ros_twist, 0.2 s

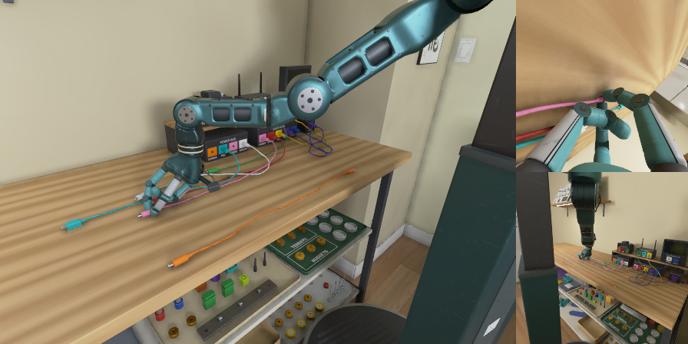R 303 579 9, -17 69 -70, -17 68 71, 20, tips 0 29 105, 9 5 150, -13 7 151. Base. Camera -311 623 370, 81 -41 -42, -45 -89 1

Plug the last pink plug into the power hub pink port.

twist: {linear: {x: -0.002, y: 0.000, z: 0.047}, angular: {x: 0.00, y: 0.00, z: 0.00}}
gripper: {position: 0.005}
thumb: {thumb_x: 0.000, thumb_y: 0.000, thumb_z: 0.000}
index: {index_x: 0.000, index_y: 0.000, index_z: 0.000}
middle: {middle_x: 0.000, middle_y: 0.000, middle_z: 0.000}
cmd_vel: {linear: {x: 0.000, y: 0.000}, angular: {z: 0.00}}
